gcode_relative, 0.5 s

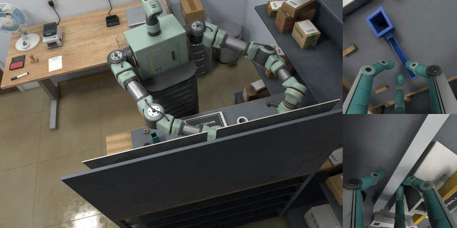R 576 34 892, -12 4 -99, -96 27 13, 33, tips 0 -46 147, 12 7 146, -12 7 147. L 579 407 921, -2 -9 -100, -98 20 0, 30, tips 0 23 147, 20 -11 147, -20 -12 147. Base. Camera 1103 -262 2137, -56 13 -82, 40 91 -12

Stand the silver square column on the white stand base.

T1 G91 G1 X0.0 Y0.0 Z0.0 A0.0 B0.0 C0.0 S5.8
T1 M100 (thumb) 0.0 8.5 0.1
T1 M100 (index) -5.9 -3.9 0.4
T1 M100 (middle) 6.4 -3.4 -0.5
T2 G91 G1 X0.0 Y0.0 Z0.0 A0.0 B0.0 C0.0 S29.8
